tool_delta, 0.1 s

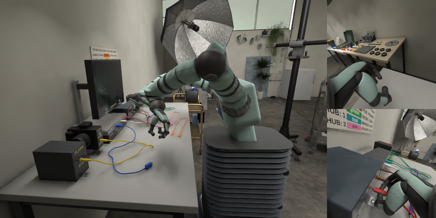R -231 377 1237, -48 87 9, 19 0 98, 0, tips 13 29 90, 16 46 92, 6 37 53. L -34 281 598, -32 87 -38, -76 0 65, 13, tips 14 -22 90, 14 -57 92, 5 -37 62. Base. Camera 423, -1 27 96, 100 2 0

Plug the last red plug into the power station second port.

R502499501500500500501t505523484i505479483m500500500 L500500501500500500501t500500500i500500500m500500500 B500500500
